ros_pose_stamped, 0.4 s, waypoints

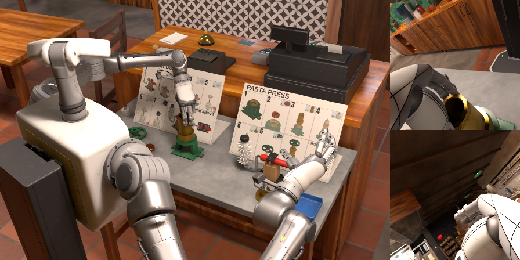R 452 -436 447, 79 62 2, 55 -71 43, 104, tips 9 -10 133, 25 112 135, 7 113 135, -11 113 131. L 637 219 169, 0 1 -100, 47 88 1, 57, tips 13 -14 134, 26 -87 135, 6 -87 135, -11 -46 61. Base. Camera -427 -936 1174, 57 59 -56, 69 -72 -6
right_pose: {position: {x: 0.4520, y: -0.4359, z: 0.4475}, orientation: {x: -0.595, y: -0.370, z: -0.710, w: 0.078}}
right_gripper: {position: 0.1037}
right_thumb: {thumb_x: 0.0088, thumb_y: -0.0100, thumb_z: 0.1331}
right_index: {index_x: 0.0249, index_y: 0.1123, index_z: 0.1349}
right_middle: {middle_x: 0.0065, middle_y: 0.1127, middle_z: 0.1353}
right_ring: {ring_x: -0.0114, ring_y: 0.1131, ring_z: 0.1313}
left_pose: {position: {x: 0.6367, y: 0.2187, z: 0.1688}, orientation: {x: -0.245, y: -0.970, z: -0.006, w: 0.003}}
left_gripper: {position: 0.0567}
left_thumb: {thumb_x: 0.0126, thumb_y: -0.0142, thumb_z: 0.1340}
left_index: {index_x: 0.0258, index_y: -0.0875, index_z: 0.1355}
left_middle: {middle_x: 0.0060, middle_y: -0.0867, middle_z: 0.1355}
left_ring: {ring_x: -0.0106, ring_y: -0.0457, ring_z: 0.0610}
base: {forward: 0.0000, left: 0.0000, turn_left: 0.000}

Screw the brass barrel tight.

right_pose: {position: {x: 0.4516, y: -0.4354, z: 0.4477}, orientation: {x: -0.595, y: -0.370, z: -0.710, w: 0.077}}
right_index: {index_x: 0.0249, index_y: 0.1122, index_z: 0.1349}
right_ring: {ring_x: -0.0114, ring_y: 0.1130, ring_z: 0.1314}
left_pose: {position: {x: 0.6354, y: 0.2206, z: 0.1690}, orientation: {x: 0.181, y: -0.984, z: -0.005, w: 0.001}}
left_gripper: {position: 0.0636}
left_thumb: {thumb_x: 0.0120, thumb_y: -0.0106, thumb_z: 0.1340}
left_index: {index_x: 0.0258, index_y: -0.0903, index_z: 0.1354}
left_middle: {middle_x: 0.0070, middle_y: -0.0902, middle_z: 0.1355}
left_ring: {ring_x: -0.0106, ring_y: -0.0436, ring_z: 0.0698}
base: {forward: -0.0001, left: 0.0000, turn_left: 0.000}
